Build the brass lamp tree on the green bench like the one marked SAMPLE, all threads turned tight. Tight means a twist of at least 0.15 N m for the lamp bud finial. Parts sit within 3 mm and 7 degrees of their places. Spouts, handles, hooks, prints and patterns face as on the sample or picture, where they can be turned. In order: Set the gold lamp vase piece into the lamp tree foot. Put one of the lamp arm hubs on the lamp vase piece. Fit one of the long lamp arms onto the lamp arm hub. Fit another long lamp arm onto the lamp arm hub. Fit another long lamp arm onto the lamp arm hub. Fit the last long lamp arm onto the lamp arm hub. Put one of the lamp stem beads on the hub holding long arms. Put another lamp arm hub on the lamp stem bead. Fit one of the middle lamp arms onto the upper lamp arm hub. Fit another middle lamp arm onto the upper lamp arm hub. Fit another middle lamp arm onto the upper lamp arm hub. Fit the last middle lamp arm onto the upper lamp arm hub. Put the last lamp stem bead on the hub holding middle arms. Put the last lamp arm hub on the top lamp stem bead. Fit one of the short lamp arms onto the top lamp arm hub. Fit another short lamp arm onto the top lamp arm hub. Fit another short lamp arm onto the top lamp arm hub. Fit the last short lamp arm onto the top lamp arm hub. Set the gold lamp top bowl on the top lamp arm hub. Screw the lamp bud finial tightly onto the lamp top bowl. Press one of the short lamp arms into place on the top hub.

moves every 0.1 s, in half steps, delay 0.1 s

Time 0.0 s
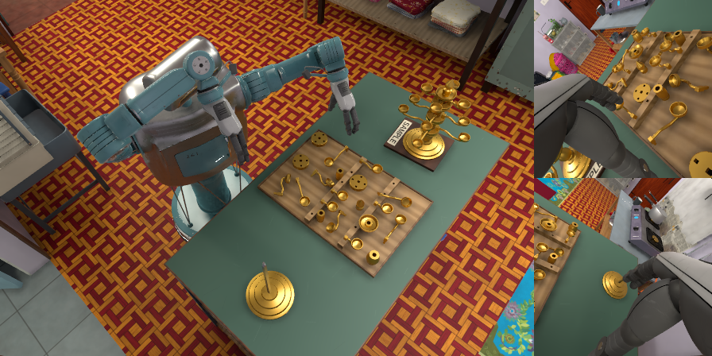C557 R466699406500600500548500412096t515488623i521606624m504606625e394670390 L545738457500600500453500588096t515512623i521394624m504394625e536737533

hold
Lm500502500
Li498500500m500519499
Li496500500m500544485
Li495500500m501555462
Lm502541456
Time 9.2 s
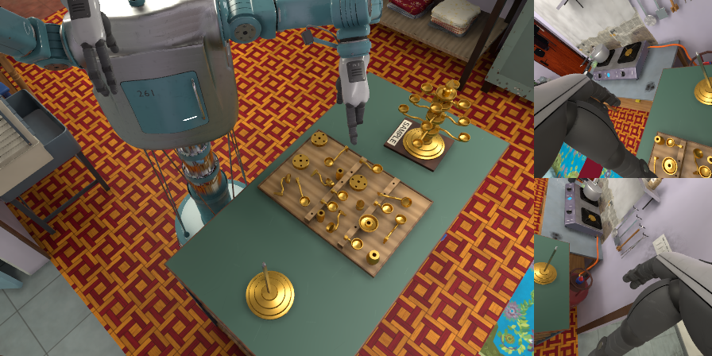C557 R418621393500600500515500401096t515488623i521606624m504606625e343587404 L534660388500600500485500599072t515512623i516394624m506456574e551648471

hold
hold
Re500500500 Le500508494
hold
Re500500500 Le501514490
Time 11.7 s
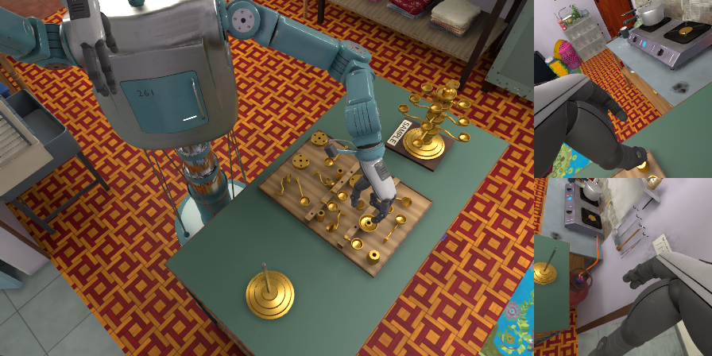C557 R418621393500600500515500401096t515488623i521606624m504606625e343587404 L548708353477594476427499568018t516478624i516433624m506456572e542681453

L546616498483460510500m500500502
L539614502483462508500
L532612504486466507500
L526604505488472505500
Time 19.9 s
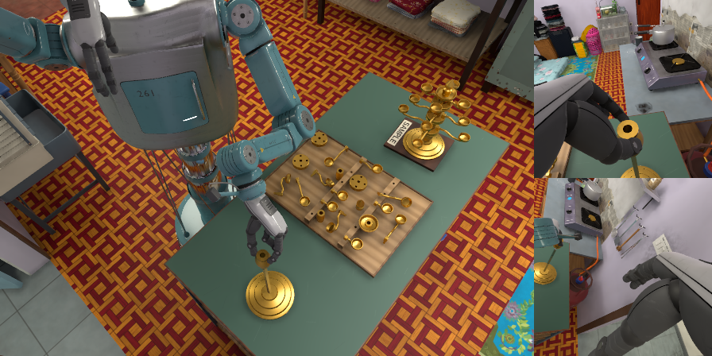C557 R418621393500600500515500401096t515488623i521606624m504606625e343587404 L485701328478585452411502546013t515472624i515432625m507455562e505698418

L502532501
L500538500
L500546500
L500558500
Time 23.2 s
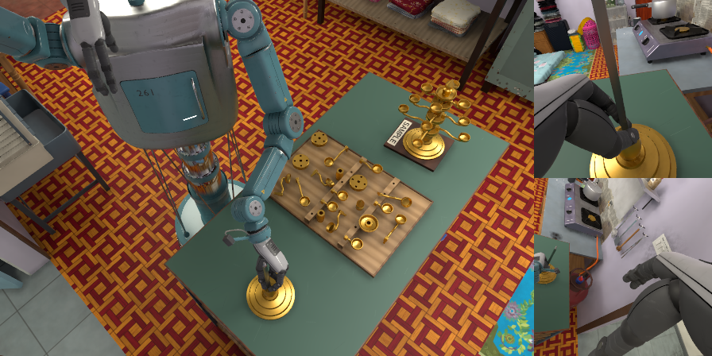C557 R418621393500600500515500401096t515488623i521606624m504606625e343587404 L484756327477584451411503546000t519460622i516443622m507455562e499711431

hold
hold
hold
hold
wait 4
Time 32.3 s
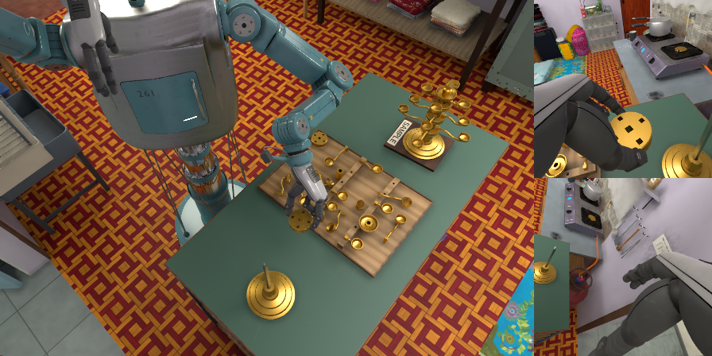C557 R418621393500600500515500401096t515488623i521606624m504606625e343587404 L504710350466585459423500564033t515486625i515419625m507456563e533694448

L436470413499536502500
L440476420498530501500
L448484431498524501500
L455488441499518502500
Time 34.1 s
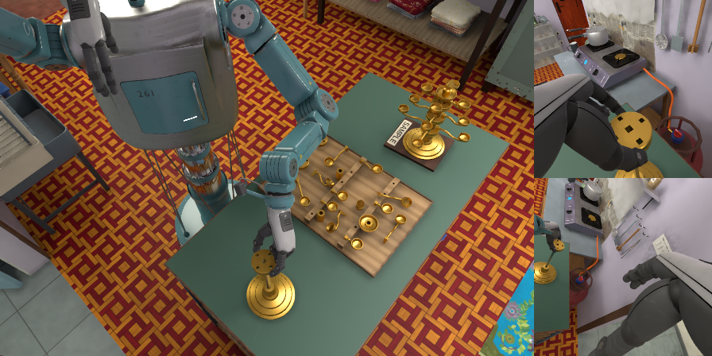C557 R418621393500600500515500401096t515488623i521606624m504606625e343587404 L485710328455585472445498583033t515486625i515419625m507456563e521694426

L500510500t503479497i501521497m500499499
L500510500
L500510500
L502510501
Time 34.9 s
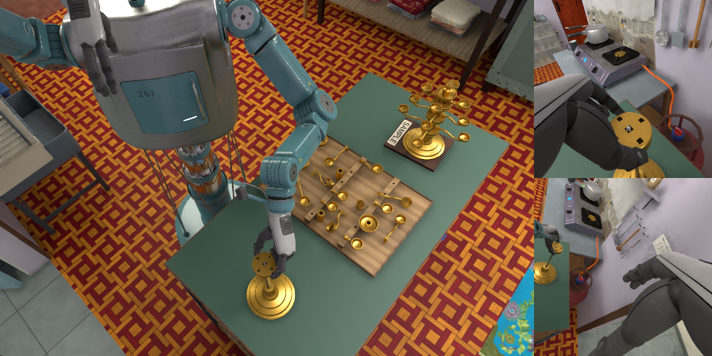C557 R418621393500600500515500401096t515488623i521606624m504606625e343587404 L486714328455585472445498583033t516486625i514419625m507455562e520696427

hold
L500502500
L500514500
L500528500t501479496
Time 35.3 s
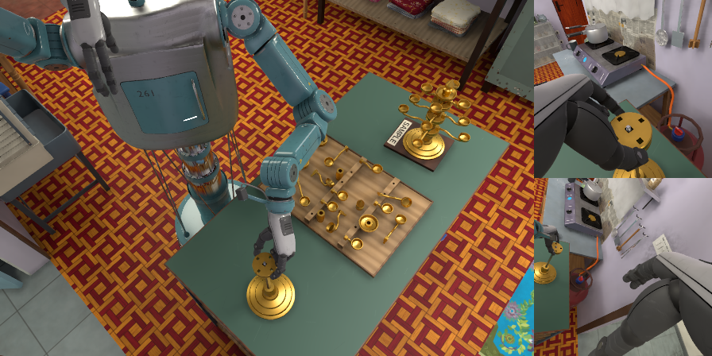C557 R418621393500600500515500401096t515488623i521606624m504606625e343587404 L486715328455585472445498583034t516486625i514419625m507455562e520696428

L500542500
L500546500
L499562502e493514513
L500572500e491516512
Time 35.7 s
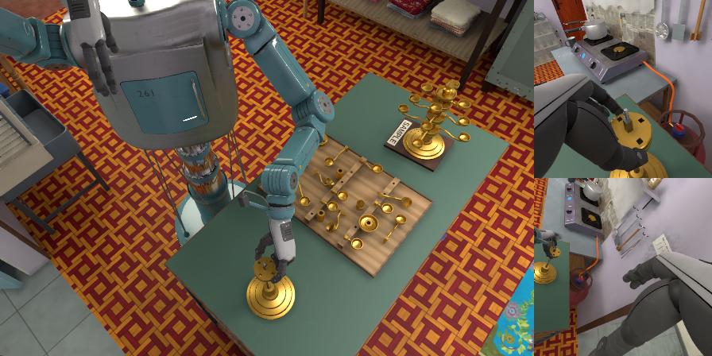C557 R418621393500600500515500401096t515488623i521606624m504606625e343587404 L486726328455585472445498584033t515486625i514419625m507455562e519699430

L500586500e484522514
L500596500e476526512
L500588500e477522509
L500572500e480518505
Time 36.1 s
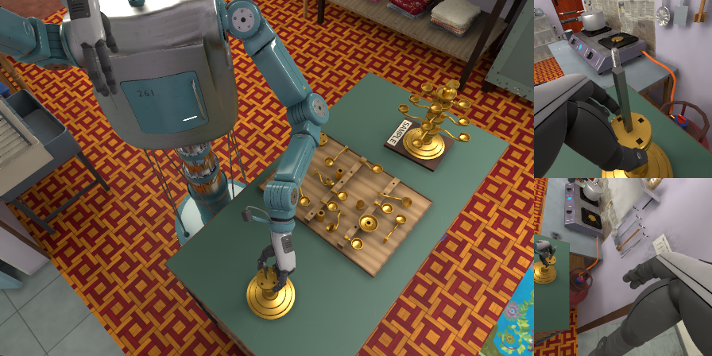C557 R418621393500600500515500401096t515488623i521606624m504606625e343587404 L486745328455585472445498584034t515486625i514419625m507455562e515704433

L500548500e485512502
L499534502e489508501
L500522500e494504500
L500516500500498500500e496504499
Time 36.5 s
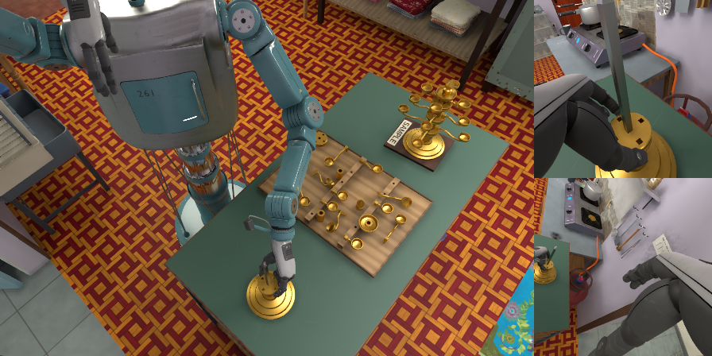C557 R418621393500600500515500401096t515488623i521606624m504606625e343587404 L486753328455585472445498584034t515486625i514419625m507455562e512706433

L500512500
L500508500t500479496i503521497
hold
hold
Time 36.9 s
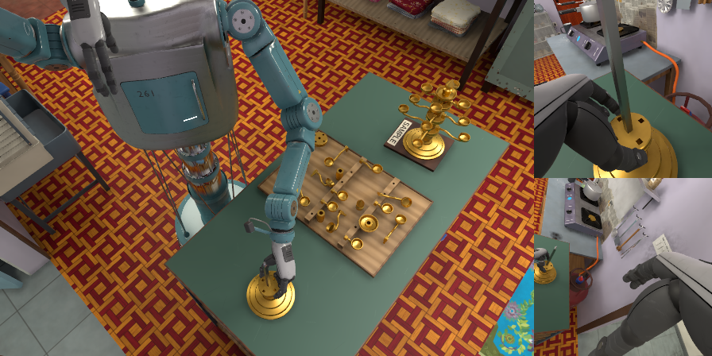C557 R418621393500600500515500401096t515488623i521606624m504606625e343587404 L486755328455585472444498583033t514486624i515419626m507455562e511706433

hold
L500502500t501489499i501511499
Lt501500500i499500500
Lt501501500i500499500
Lt500501500i500499500
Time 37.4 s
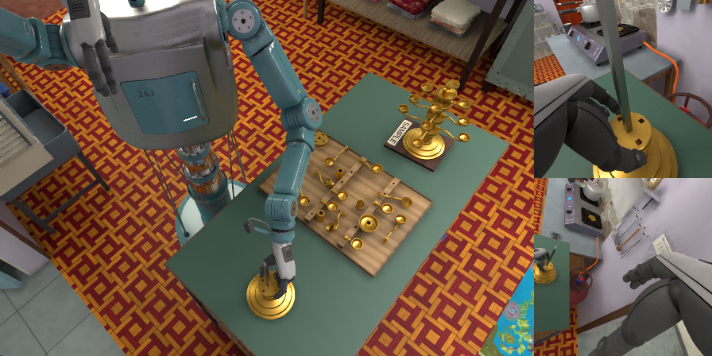C557 R418621393500600500515500401096t515488623i521606624m504606625e343587404 L486755328455584471444498583036t514487624i515418626m507455562e511706433

Lt500502500i500498500
Lt500502500i500497500
Lt500509500i500492500m500501504
Lt501508500i500494500m500502507
Lm500501508
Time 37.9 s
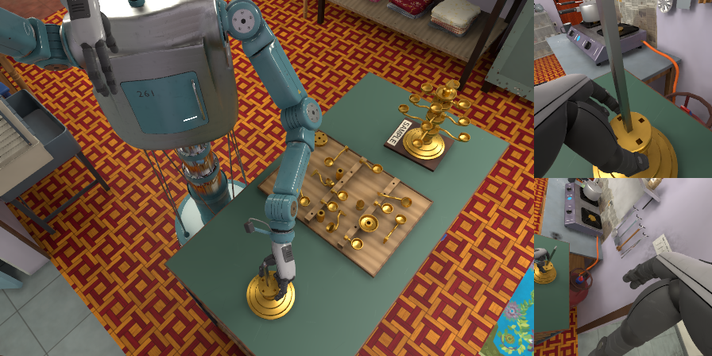C557 R418621393500600500515500401096t515488623i521606624m504606625e343587404 L486755328455585472444498583046t514495625i515411626m507456566e511706433

Lt501501500m500501507
L503494503m500500505
L509484506
L516476517500498500500
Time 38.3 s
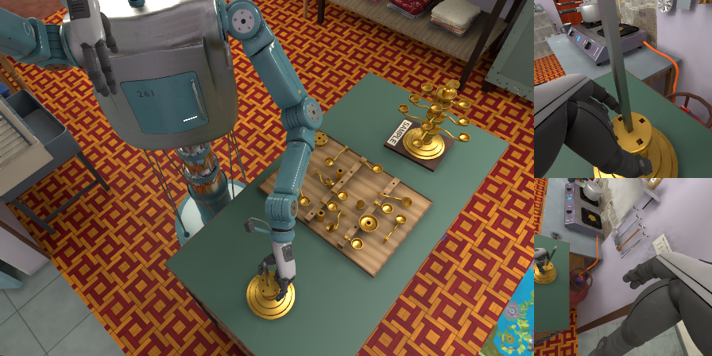C557 R418621393500600500515500401096t515488623i521606624m504606625e343587404 L486754329455585472444498583047t515496625i515410626m507457573e512706433

L523470531500494500500
L530474551499486498500
L537484572499478498500
L541494589499470498500m500500501
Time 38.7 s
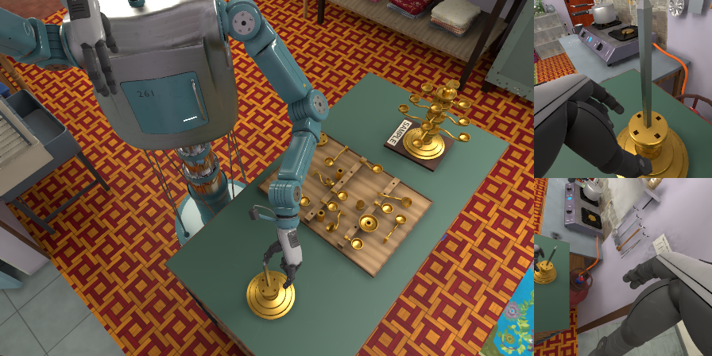C557 R418621393500600500515500401096t515488623i521606624m504606625e343587404 L493749339459585467437499577047t515496625i515410626m507457574e518707444

L542500602497464495500
L542502608497456495500
L544502611498450493500e485516599
L542504610498446493500e476514593
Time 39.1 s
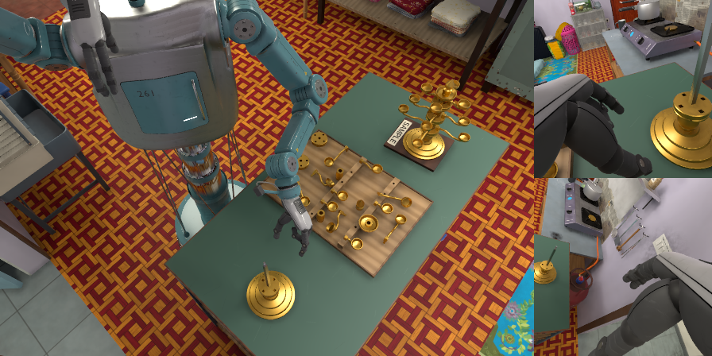C557 R418621393500600500515500401096t515488623i521606624m504606625e343587404 L502749360474585455416503555047t515496625i515410626m507457574e518711465

L542506610498444493500e463514586
L540510610500442492500e455516577
L540510610502442492500
L538512607502442492500
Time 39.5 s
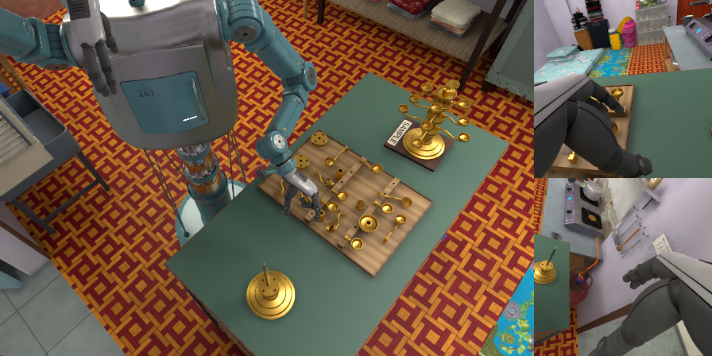C557 R418621393500600500515500401096t515488623i521606624m504606625e343587404 L512750383498585448402508517047t515496625i515410626m507457575e510713482

L538512607502440492500e447508552
L540514608503440490500e451504545
L541516606504442493500e454502542
L539518605504446493500e459500539
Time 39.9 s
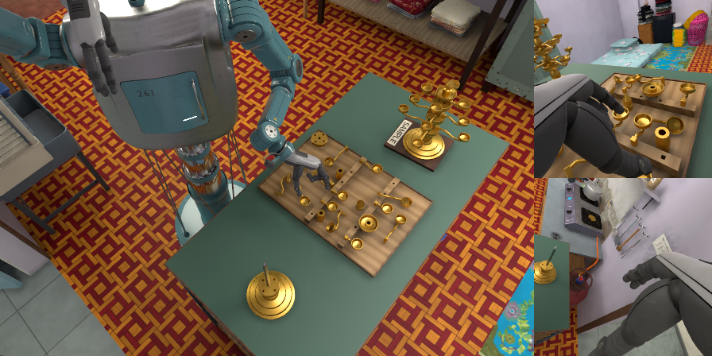C557 R418621393500600500515500401096t515488623i521606624m504606625e343587404 L522752405524585453404514476047t515496625i515410626m507457575e500714493

L537520603505450495500e463496538
L537520596505456495500e470492536
L535520588505464495500e477488533
L530520576503472497500e484488529
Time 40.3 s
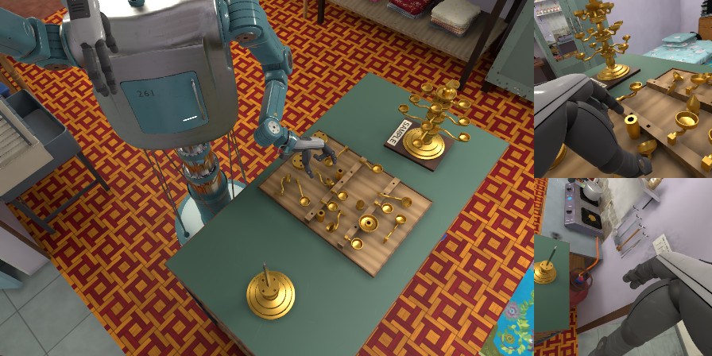C557 R418621393500600500515500401096t515488623i521606624m504606625e343587404 L530756426540585466417518448047t515496625i515410626m507457575e494712501

L525520564502478499500e490490524
L518522548502484499500e492492516
L512522532502488499500
L508518519
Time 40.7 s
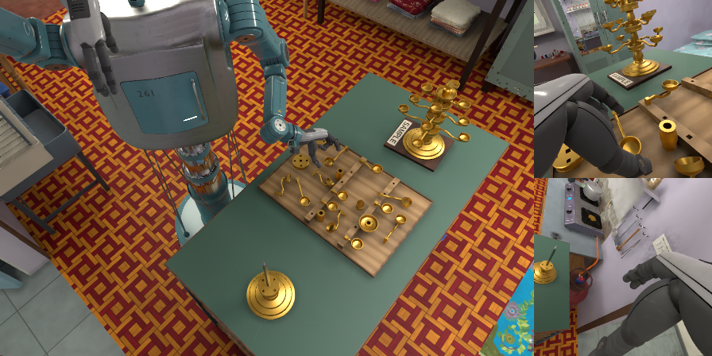C557 R418621393500600500515500401096t515488623i521606624m504606625e343587404 L535760437545585472424520438047t515496625i515410626m507457575e492710505

hold
L501502502500498500500
L500500500
hold
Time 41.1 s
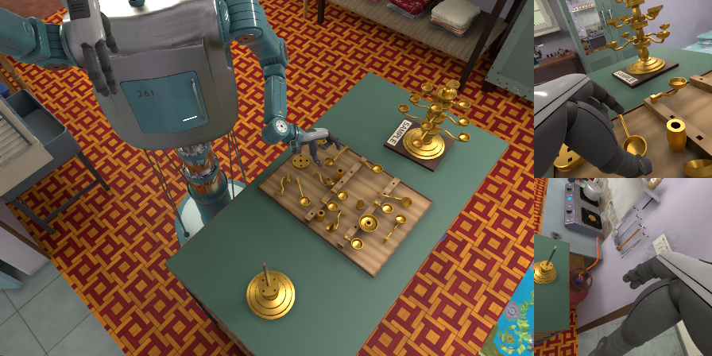C557 R418621393500600500515500401096t515488623i521606624m504606625e343587404 L535761438545585473425520437047t515496625i515410626m507457575e491710505

L500504500t500498500i500501500
L501520498t500496500i500503500
L501534498
L501536498498500501500t500496500i500504500
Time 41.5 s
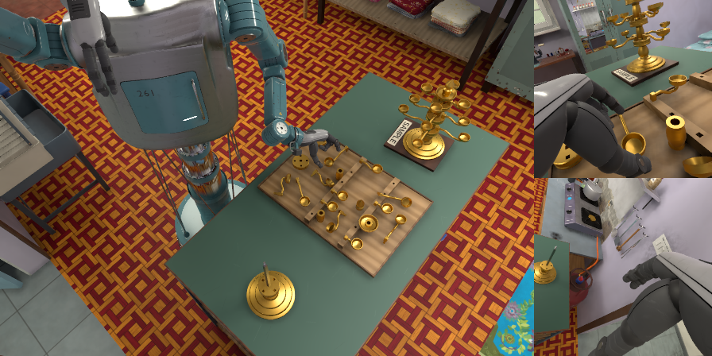C557 R418621393500600500515500401096t515488623i521606624m504606625e343587404 L536765438545585473425520437043t515493625i515412626m507457575e491711504

L500530500t500496500i500504500
L500516500i500504500
Lt500497500i500504500
Lt500497500i500504500
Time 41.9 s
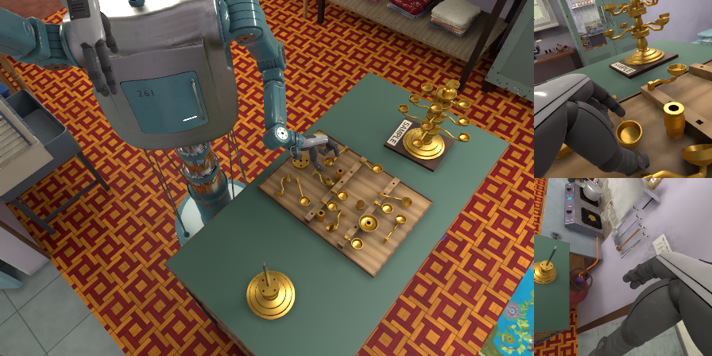C557 R418621393500600500515500401096t515488623i521606624m504606625e343587404 L536769438545585472425519436037t515489625i515417626m507457575e490712504

Lt500497500i500504500
Lt500497500i500505500
Lt500497500i500505500
Lt500496500i500505500
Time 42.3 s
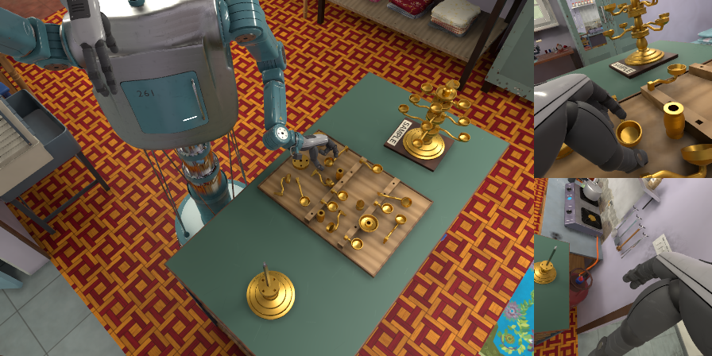C557 R418621393500600500515500401096t515488623i521606624m504606625e343587404 L536769438545585472425519436031t515486625i515423626m507457575e490712504

Lt500496500i500506500
Lt500496500i500506500
Lt500496500i500506500
Lt500496500i500506500
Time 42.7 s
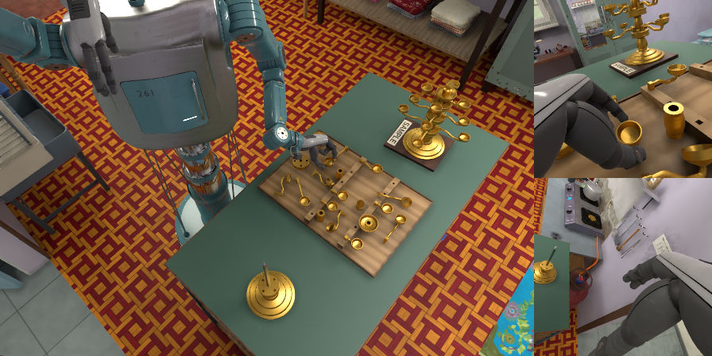C557 R418621393500600500515500401096t515488623i521606624m504606625e343587404 L536769438545585472425519436023t515481625i515429626m507457575e490712504

Lt500495500i500507500
Lt500495500i500507500
Lt500499499i500503499
Lt501492498i502509497m500500498
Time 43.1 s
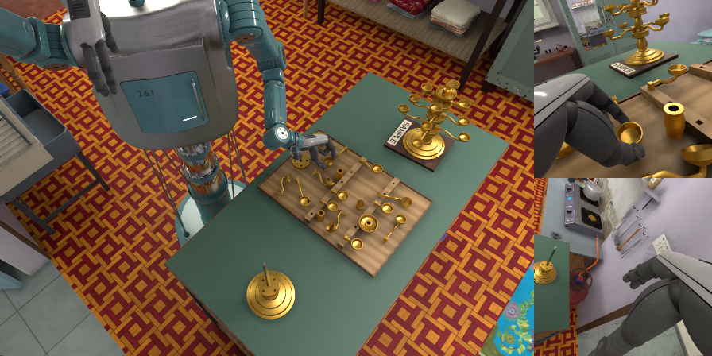C557 R418621393500600500515500401096t515488623i521606624m504606625e343587404 L536769438545585472425519436019t515479625i515433626m507457575e490712504

Lt501484497i502516495m500500497
Lt502479495i503520494m500500497
Li503519494m500500497
Lt501479495i503520494m500500497
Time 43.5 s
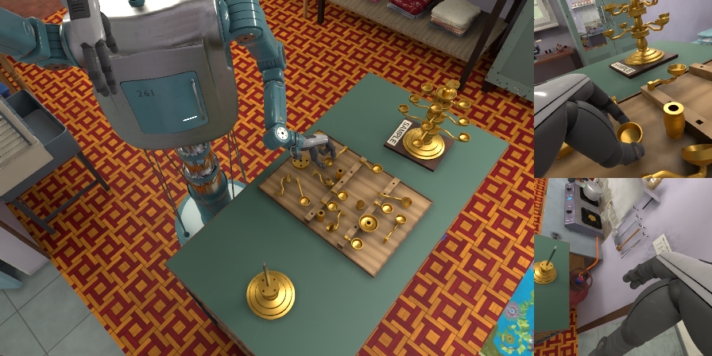C557 R418621393500600500515500401096t515488623i521606624m504606625e343587404 L536769438545585472425519436017t515478624i515435625m507456571e490712504

L498490499500502500500m500500497
L497472497500504500500m500500497e510492509
L491454487500508500500e514492508
L477444469499514502500t502479495m500500497e512496501
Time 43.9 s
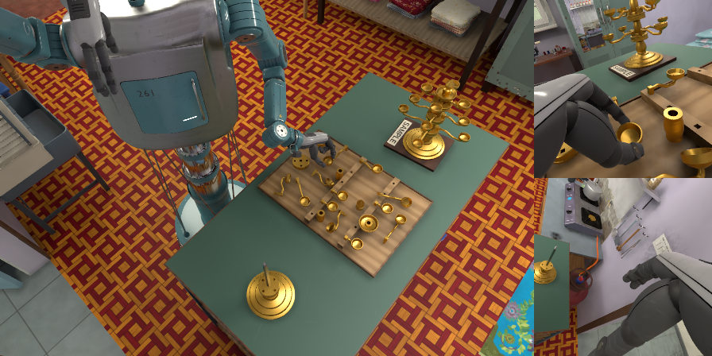C557 R418621393500600500515500401096t515488623i521606624m504606625e343587404 L535764437544585471423518439017t515478624i515435626m507456568e492710505

L460442446499520502500e509504490
L448446429498528501500m500500497e508510477
L439454416497536503500e510516470
L435460409498542506500e513516464
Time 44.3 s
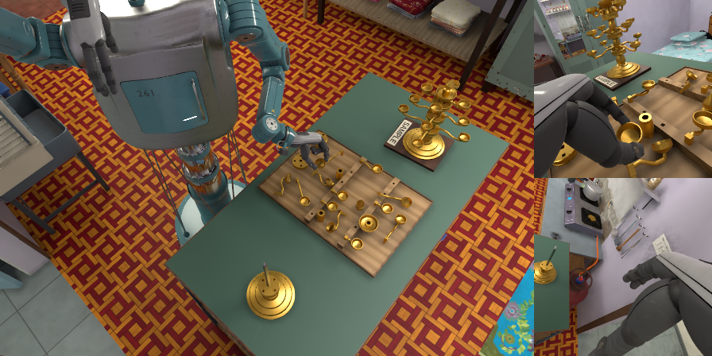C557 R418621393500600500515500401096t515488623i521606624m504606625e343587404 L524753423535586462412516455017t515478624i515435626m507456565e493712501

L432464406498546506500m500499498e515516456
L430468403497548505500e518516453
L430472403496550507500e519516449
L431476401498552508500e521514443
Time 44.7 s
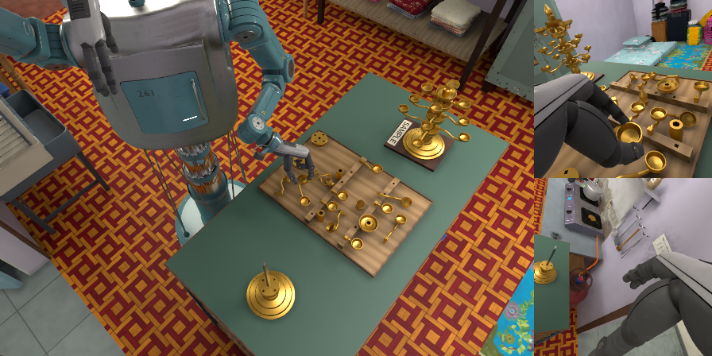C557 R418621393500600500515500401096t515488623i521606624m504606625e343587404 L508746402517586452402512486017t515478624i515435626m507455563e497716491

L431478399500552508500e520512437
L431480399500552508500e518512430
L431482399500552508500e517510426
L429484399502552507500e513508419
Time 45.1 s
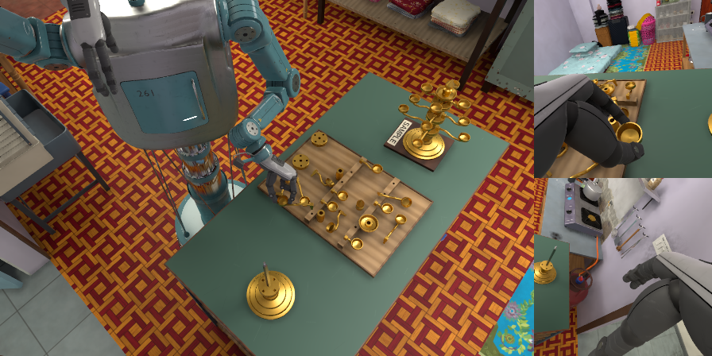C557 R418621393500600500515500401096t515488623i521606624m504606625e343587404 L493742381494587450403507524017t515478624i515435626m507455563e500719476

L429486399502548507500e506504413
L431490399502544507500e500500411
L434492404500538506500e494498414
L438494412500532506500e488496418
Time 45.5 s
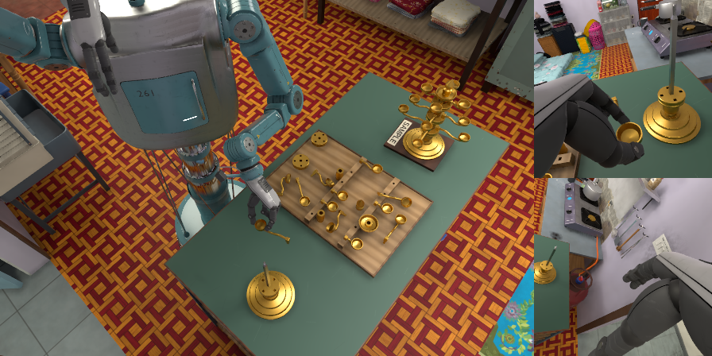C557 R418621393500600500515500401096t515488623i521606624m504606625e343587404 L477739361476587457415503553017t515478624i515435626m507455563e500719458

L446498422501526504500
L453502434501520504500
L467510452501512502500
L478518472499508502500
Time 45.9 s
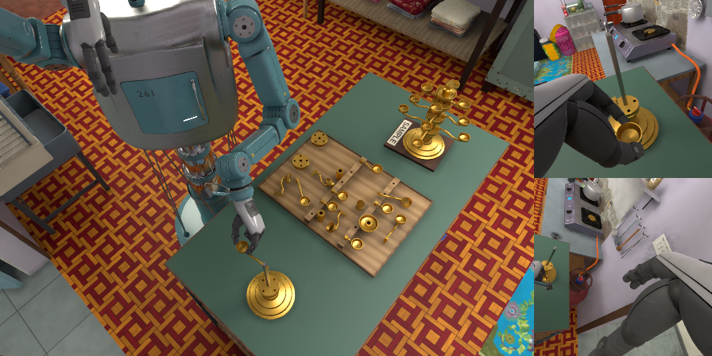C557 R418621393500600500515500401096t515488623i521606624m504606625e343587404 L467740347468587462424500565017t515478624i515435626m507455563e496718445

L489518487499504502500
L497510495
hold
hold
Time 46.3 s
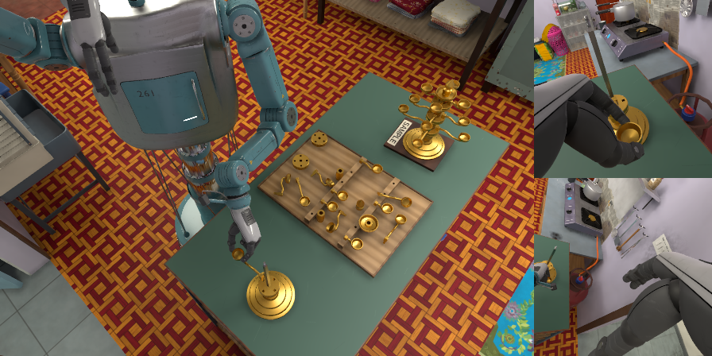C557 R418621393500600500515500401096t515488623i521606624m504606625e343587404 L466742345467587463425500567017t515478624i515435626m507455563e495718444

hold
L500502500
L500506500499500498500
L500508500497498497500
L502510501
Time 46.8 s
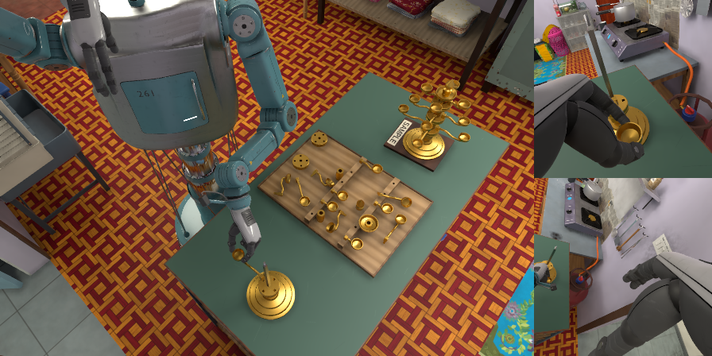C557 R418621393500600500515500401096t515488623i521606624m504606625e343587404 L466743345468587462425501566017t515478624i515435626m507455563e495718444

L502512501
L502512499
L501510498
L500510500
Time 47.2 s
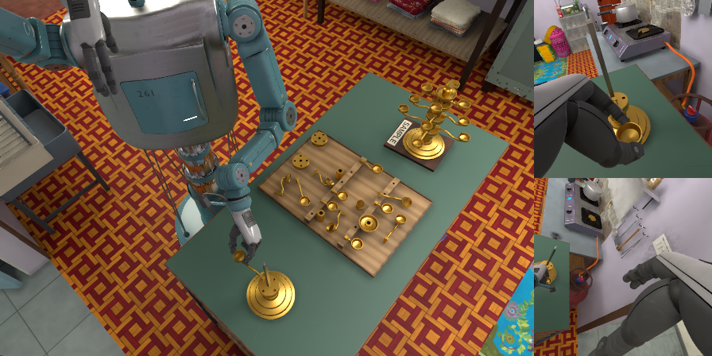C557 R418621393500600500515500401096t515488623i521606624m504606625e343587404 L466746345468586461425502566017t515478624i515435626m507455563e495718445

L500510500
L500510500
L500508500
hold
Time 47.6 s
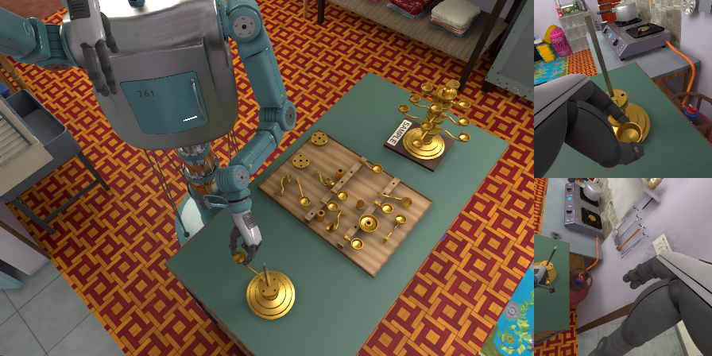C557 R418621393500600500515500401096t515488623i521606624m504606625e343587404 L466748345468586461425502566017t515478624i515435626m507455563e494719446

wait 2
Lt501490498i501510497
Lt501500500i500501500
Lt500501500i500499500
Lt500501500i500499500
Lt500501500i500498500
Lt500502500i500498500
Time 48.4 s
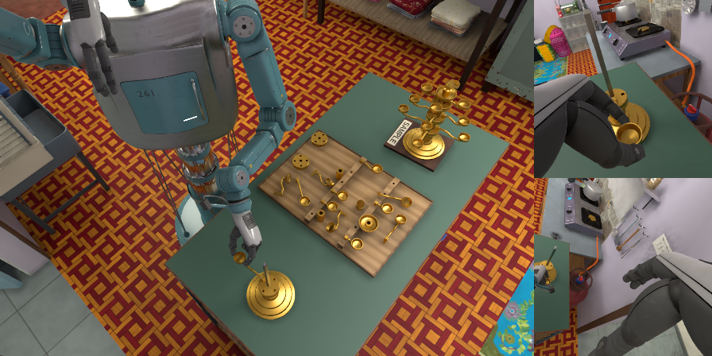C557 R418621393500600500515500401096t515488623i521606624m504606625e343587404 L466748345468586461425502566021t515480625i515433626m507455563e494719446

Lt500508500i500489500m500501504
Lt500513499i500485499m500502507
Lt500510500m500502508
Lt500503500m499500506
